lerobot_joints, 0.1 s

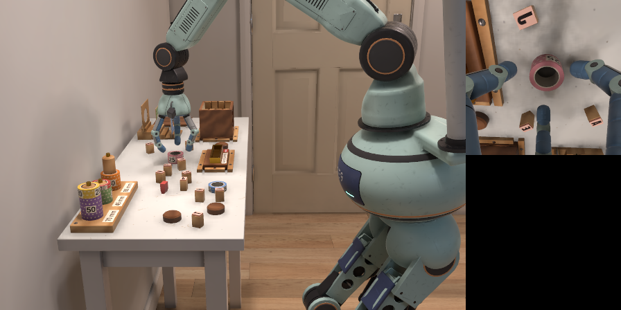R joints 30 42 91 6 40 2, 458 -278 50, 0 0 -100, 80 -59 0, 66, tips 0 -41 146, 36 20 146, -35 21 146. Torso joints 265. Camera 489 1165 501, -12 -94 -32, -99 14 -2
{"j1.pos": 29.8, "j2.pos": 42.3, "j3.pos": 90.7, "j4.pos": 6.4, "j5.pos": 39.8, "j6.pos": 2.1, "grip.pos": 46, "thumb_x.pos": 0.0, "thumb_y.pos": -40.9, "thumb_z.pos": 146.0, "index_x.pos": 35.7, "index_y.pos": 20.5, "index_z.pos": 146.3, "middle_x.pos": -35.4, "middle_y.pos": 20.7, "middle_z.pos": 146.4, "t1.pos": 264.9}

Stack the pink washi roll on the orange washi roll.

{"j1.pos": 29.7, "j2.pos": 43.1, "j3.pos": 90.5, "j4.pos": 6.4, "j5.pos": 39.2, "j6.pos": 2.0, "grip.pos": 40, "thumb_x.pos": 0.0, "thumb_y.pos": -36.9, "thumb_z.pos": 146.0, "index_x.pos": 31.7, "index_y.pos": 18.5, "index_z.pos": 146.3, "middle_x.pos": -31.4, "middle_y.pos": 17.7, "middle_z.pos": 146.4, "t1.pos": 264.9}
